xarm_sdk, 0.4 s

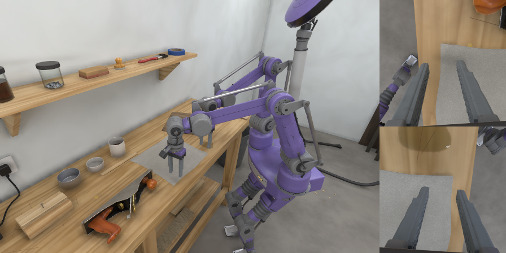R 333 -57 65, 0 -1 -100, -66 75 -1, 40. L 519 139 69, 0 0 -100, 78 -63 0, 40. Camera 602 847 735, -17 -84 -51, -98 18 3
right.set_servo_cartesian([333.1, -56.6, 64.6, -179.6, -0.2, -138.9])
right.set_gripper_position(425)
left.set_servo_cartesian([519.3, 138.6, 68.5, 180.0, 0.0, 51.2])
left.set_gripper_position(425)

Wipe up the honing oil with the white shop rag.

right.set_servo_cartesian([325.1, -43.3, 53.3, -179.8, 0.2, -136.5])
left.set_servo_cartesian([522.2, 142.6, 53.3, 179.9, 0.0, 43.5])
